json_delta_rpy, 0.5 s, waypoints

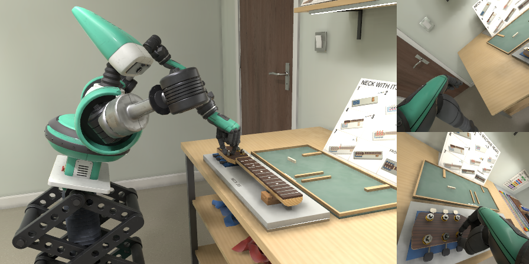R 472 -171 67, 1 0 -100, 84 -55 0, 3, tips 12 33 124, 16 57 125, 7 45 63, -10 42 56, -22 41 51. L 403 230 224, 0 0 -100, -100 0 0, 96, tips 15 12 123, 21 -106 124, 4 -106 125, -13 -107 122, -28 -104 102. Base. Camera 88 -1277 432, 24 94 -25, 97 -26 -5

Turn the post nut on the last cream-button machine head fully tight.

{"right": {"position": {"x": -1.0, "y": -0.5, "z": -0.4}, "rotation": {"roll": -0.2, "pitch": 0.0, "yaw": -10.1}, "grip": 0.00, "thumb": {"thumb_x": 8.0, "thumb_y": 13.0, "thumb_z": -4.0}, "index": {"index_x": 2.0, "index_y": -13.4, "index_z": -4.9}, "middle": {"middle_x": 0.0, "middle_y": 0.1, "middle_z": -0.5}, "ring": {"ring_x": -1.0, "ring_y": 1.1, "ring_z": -1.1}, "little": {"little_x": 0.0, "little_y": 1.0, "little_z": 0.0}}, "left": {"position": {"x": -0.4, "y": 0.0, "z": 0.3}}}
